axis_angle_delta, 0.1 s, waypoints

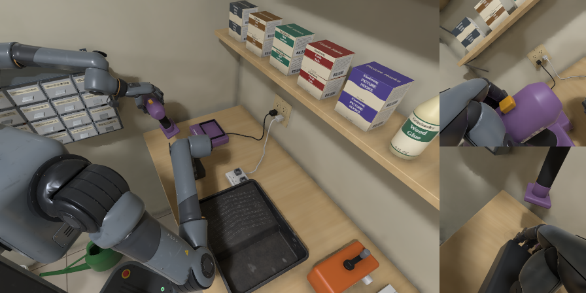R 466 -207 989, -2 -1 -100, 75 67 -2, 96, tips 17 -14 121, 30 112 120, 6 113 122, -19 114 116. L 554 -36 1176, 27 -21 -94, -74 58 -34, 36, tips 17 -15 123, 25 -68 125, 6 -68 125, -15 -72 121. Camera -74 -513 1712, 67 22 -71, 32 -95 1

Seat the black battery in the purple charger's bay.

right position: 0.0 -0.1 0.8; rotation: -0.88 0.13 0.46 0.6; thumb: 0.1 2.5 0.4; index: -0.1 -1.7 0.5; middle: 0.0 -1.2 0.2; ring: 0.0 -0.1 0.0
left position: -0.2 0.0 0.5; rotation: -0.12 -0.94 -0.32 0.2; gripper: 2.1; thumb: 0.3 -2.8 -0.6; index: -0.2 2.0 -0.6; middle: 0.0 1.1 -0.4; ring: 0.0 0.1 -0.1
